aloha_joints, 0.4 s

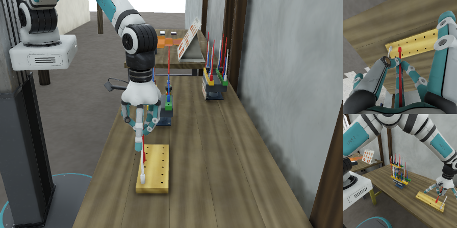R joints 56 47 80 0 53 -64, 414 -528 171, 0 0 -100, 99 14 0, 2, tips 0 -8 146, 106 -34 135, 6 7 147, -6 7 147, -104 -34 136. Torso joints 714. Base. Camera 361 -1269 561, 16 89 -42, 98 -17 2
[0.980, 0.820, 1.389, 0.000, 0.930, -1.125, 0.01, 0.000, -0.008, 0.146, 0.106, -0.034, 0.135, 0.006, 0.007, 0.147, -0.006, 0.007, 0.147, -0.104, -0.034, 0.136, 0.714, 0.000, 0.000, 0.000]

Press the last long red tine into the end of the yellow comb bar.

[0.905, 0.609, 1.559, -0.002, 0.970, -0.926, 0.00, 0.000, -0.005, 0.145, 0.102, -0.033, 0.138, 0.003, 0.004, 0.145, -0.004, 0.004, 0.145, -0.102, -0.034, 0.138, 0.714, 0.000, 0.000, 0.000]
